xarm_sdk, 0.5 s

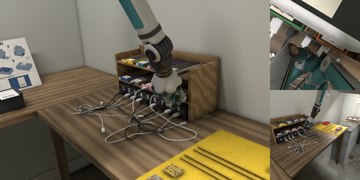R 709 -57 74, 36 27 -89, -18 -92 -35, 7, tips 0 -4 133, -21 7 90, 9 15 133, 13 2 115, 10 -9 115. Base. Camera 165 -793 459, 45 83 -34, 86 -50 -7
arm.set_servo_cartesian([709.4, -57.4, 73.9, -158.3, -16.4, -17.7])
arm.set_gripper_position(39)
arm.move_thumb(0.0, -4.1, 132.8)
arm.move_index(-20.7, 7.2, 90.4)
arm.move_middle(8.7, 14.8, 132.9)
arm.move_ring(13.4, 2.3, 115.2)
arm.move_little(9.9, -8.6, 115.5)
base.move(0.0, 0.0, 0.0)

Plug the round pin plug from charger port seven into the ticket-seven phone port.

arm.set_servo_cartesian([711.5, -56.8, 74.7, -157.4, -17.5, -17.9])
arm.set_gripper_position(17)
arm.move_thumb(0.0, 0.8, 126.7)
arm.move_index(-20.2, 6.8, 93.9)
arm.move_middle(7.7, 12.8, 130.9)
arm.move_ring(12.9, -4.3, 110.6)
arm.move_little(12.0, -3.8, 110.8)
base.move(0.0, 0.1, 0.0)
